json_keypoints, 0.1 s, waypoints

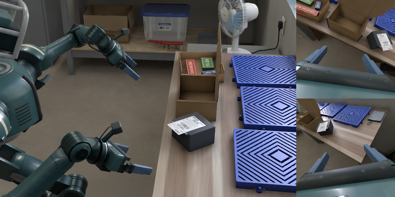R 523 -257 179, 62 54 -57, 66 -75 0, 110. L 445 298 183, 66 15 -74, 23 -97 1, 110. Base. Camera 680 -1246 948, -10 86 -50, 99 11 -2
{"right": {"points": [448.5, -321.9, 246.8, 480.6, -208.1, 178.7, 566.0, -306.1, 179.2]}, "left": {"points": [366.3, 280.6, 272.2, 460.0, 234.8, 184.2, 429.9, 361.3, 182.4]}, "base": [0.0, 0.0, 0.000]}

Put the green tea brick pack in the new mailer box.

{"right": {"points": [448.6, -321.9, 246.3, 480.6, -208.1, 178.1, 566.0, -306.1, 178.7]}, "left": {"points": [366.4, 280.7, 272.0, 460.1, 234.9, 184.0, 430.0, 361.3, 182.2]}, "base": [5.2, 28.7, -0.007]}
